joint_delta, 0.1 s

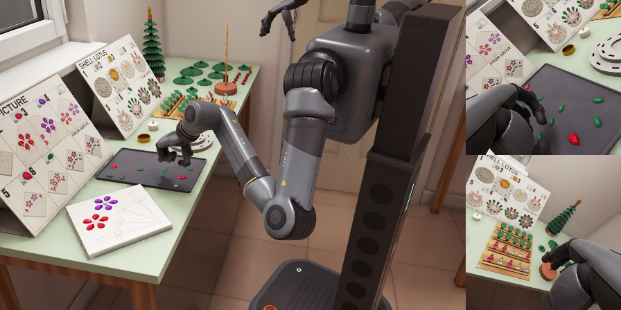R joints 69 131 -55 130 -71 56 -156, 418 -299 1096, 0 1 -100, 100 0 0, 96, tips 17 -13 122, 29 106 123, 6 107 125, -18 107 121. L joints -16 33 -14 139 9 -79 36, 433 255 826, 1 -5 -100, -99 -11 0, 8, tips 17 -29 107, 25 -63 108, 6 -44 74, -13 -40 65. Torso joints 602. Camera -251 1021 1455, 46 -73 -50, -83 -55 3

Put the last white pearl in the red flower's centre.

R500499500500499500500500t500500500 L445457495471406534575499t500499500i500501501m500500501r500500501
